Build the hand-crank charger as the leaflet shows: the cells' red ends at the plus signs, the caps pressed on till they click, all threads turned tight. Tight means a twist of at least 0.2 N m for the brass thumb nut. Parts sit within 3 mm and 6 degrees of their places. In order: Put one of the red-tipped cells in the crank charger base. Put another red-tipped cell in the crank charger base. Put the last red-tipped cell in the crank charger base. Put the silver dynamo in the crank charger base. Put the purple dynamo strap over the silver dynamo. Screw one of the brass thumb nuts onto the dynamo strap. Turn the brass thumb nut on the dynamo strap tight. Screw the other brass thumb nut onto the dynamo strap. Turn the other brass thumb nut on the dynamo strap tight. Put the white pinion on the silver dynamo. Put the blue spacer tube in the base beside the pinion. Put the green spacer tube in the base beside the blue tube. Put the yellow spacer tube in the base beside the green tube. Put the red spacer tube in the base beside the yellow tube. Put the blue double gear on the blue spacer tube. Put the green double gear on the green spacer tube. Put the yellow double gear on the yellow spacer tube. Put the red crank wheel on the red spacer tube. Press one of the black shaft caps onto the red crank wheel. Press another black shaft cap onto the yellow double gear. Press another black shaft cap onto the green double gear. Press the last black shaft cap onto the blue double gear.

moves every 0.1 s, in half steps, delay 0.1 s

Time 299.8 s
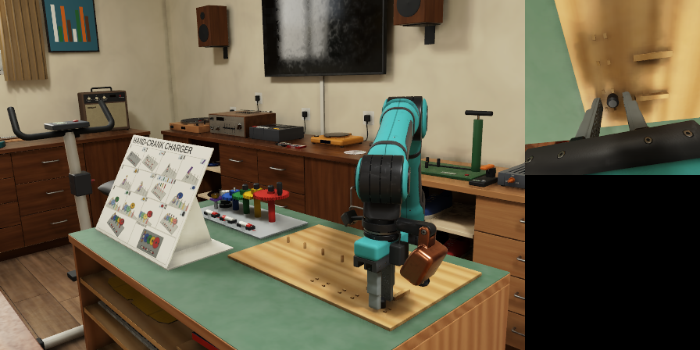C513 R554608458500600500568500573033

hold
R500496503500500500467
hold
hold
hold
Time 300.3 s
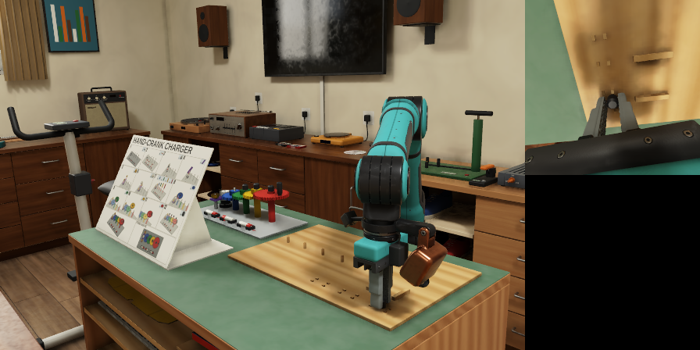C513 R554608458500600500568500573017

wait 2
R498470507
R494444520
R477426554
R459428591
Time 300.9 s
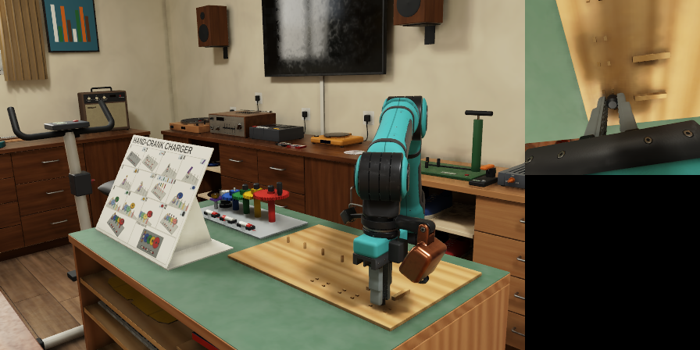C513 R553604460500600500568500573017

R440444627
R430458648
R425468657
R425474660
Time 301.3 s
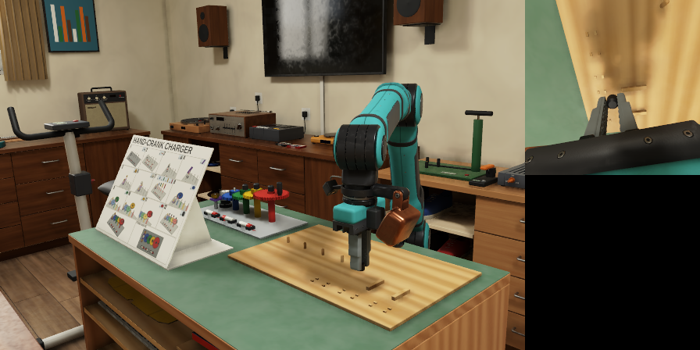C513 R544595479500600500568500573017

R425476663
R425476663
R425474663
R424474661
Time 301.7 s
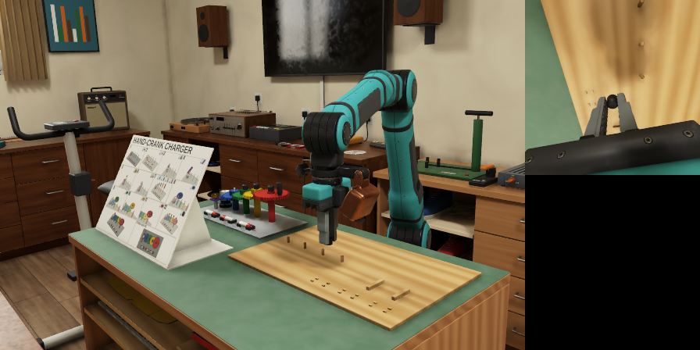C513 R531591505500600500568500573017

R424474661
R424476661
R425476663
R423476664
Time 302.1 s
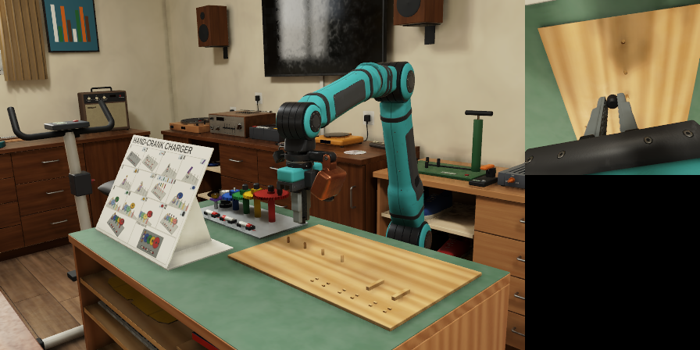C513 R519588532500600500568500573017

R423474664
R424474661
R424474661
R424476661
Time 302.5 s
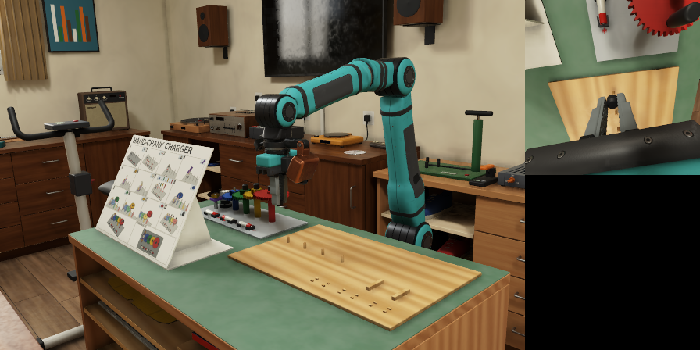C513 R506584558500600499568500573017

R425476663
R424476661
R422476663
R422482663
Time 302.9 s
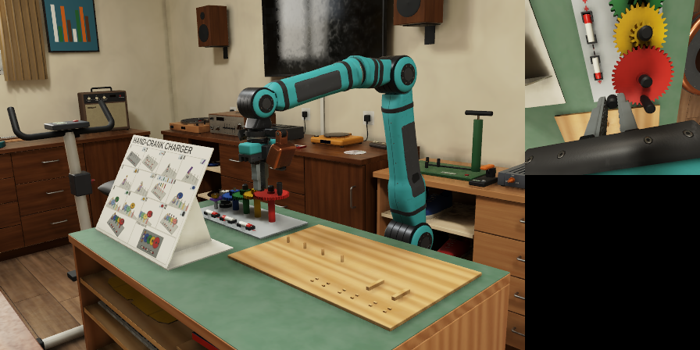C513 R494580584500600499568500573017

R424496661
R427508656
R434522641
R443530618
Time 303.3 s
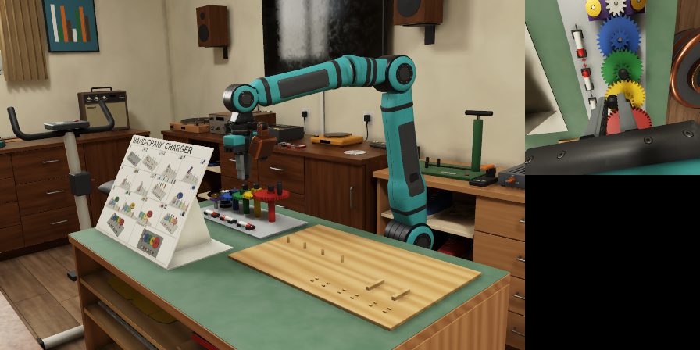C513 R481580610500600499568500573017

R460536584
R476536550
R491526522
R497514508
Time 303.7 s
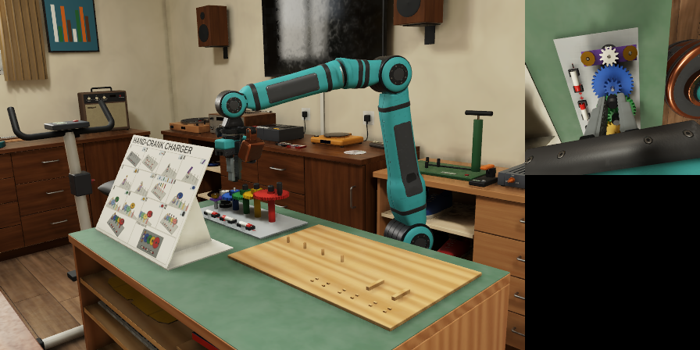C513 R475586624500600500568500573017

hold
hold
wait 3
R503498497
R504498496
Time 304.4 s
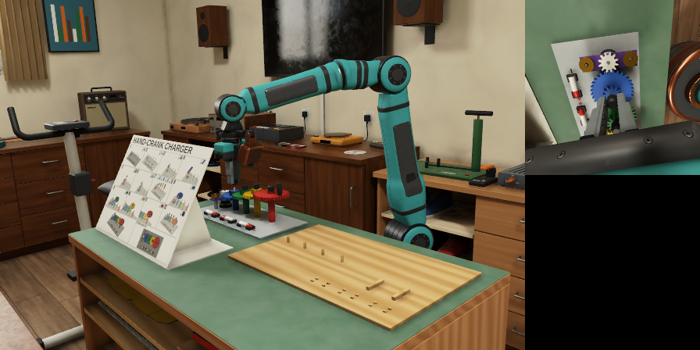C513 R474587624500600500568500573017

hold
hold
hold
hold
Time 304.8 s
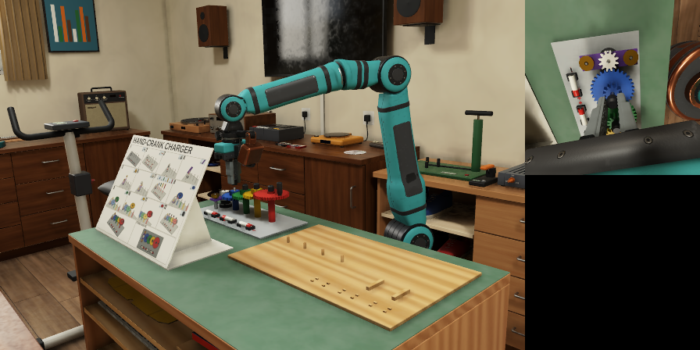C513 R475588624500600500568500573017

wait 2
R503502500
R503506500
R503510500
R501512501
R501512501
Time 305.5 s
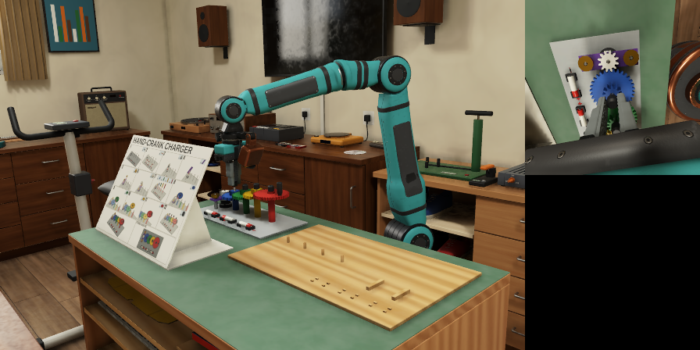C513 R475589624500600500568500573017

R501512499
R501512499
R501512499
R503512500
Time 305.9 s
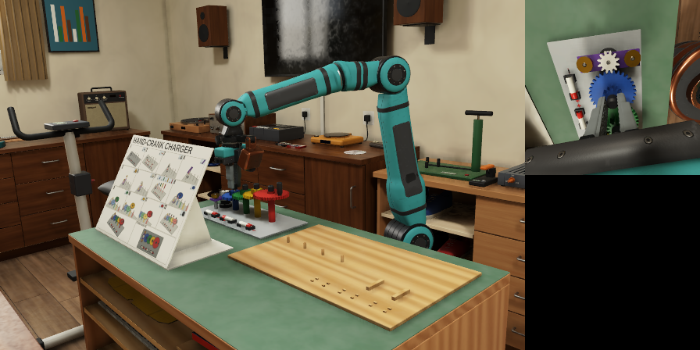C513 R475592624500600500568500573017

R503512500
R503512500
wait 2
R503500500
R503492500
R503490500
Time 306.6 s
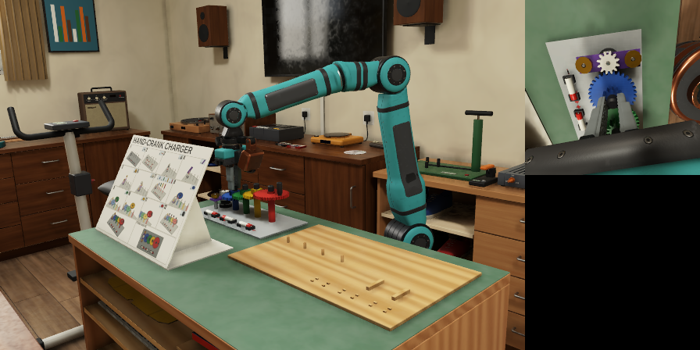C513 R475592624500600500568500573017

hold
hold
R503496500
hold
hold
hold
R503498500
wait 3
R503498500500500500510
R503498500500500500509
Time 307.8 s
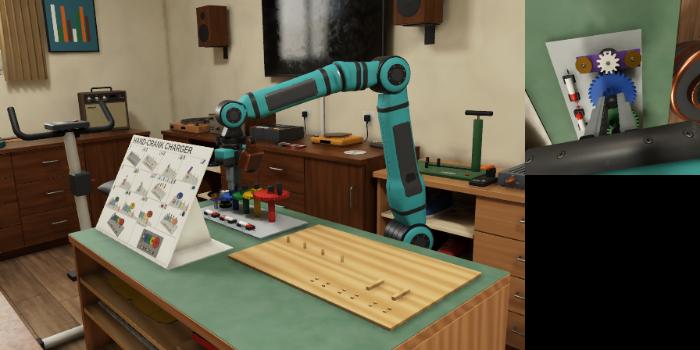C513 R475592624500600500568500573020

hold
hold
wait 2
R503476500
R503452500500500500516
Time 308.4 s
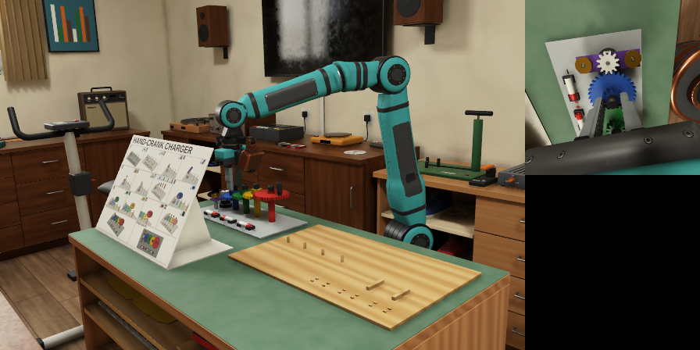C513 R475592624500600500568500573026

R503422500
R503406500500500500519
R501398499
R503402500500500500505
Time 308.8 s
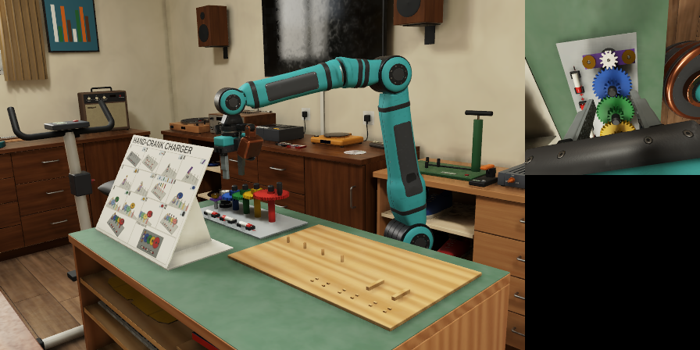C513 R475578624500600500568500573055

R503420500
R503440500
R503464500
hold
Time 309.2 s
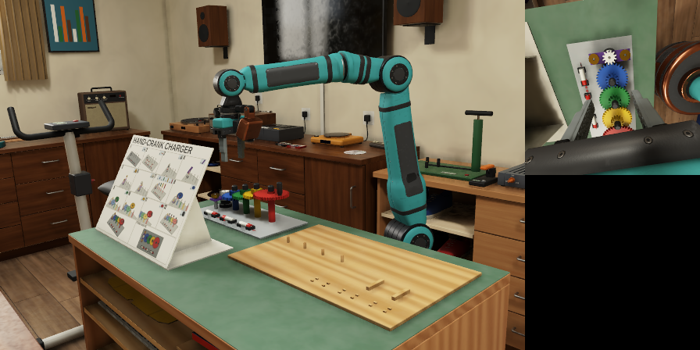C513 R475567624500600500568500573060

hold
hold
hold
hold
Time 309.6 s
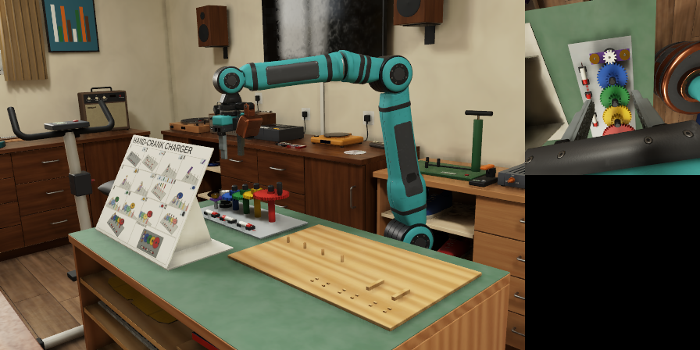C513 R475567624500600500568500573060

hold
hold
hold
hold
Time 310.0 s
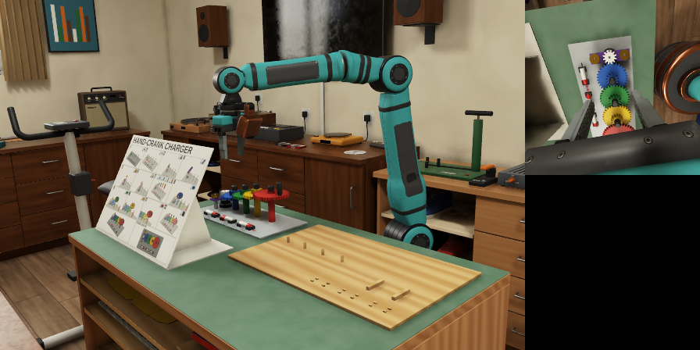C513 R475567624500600500568500573060

done
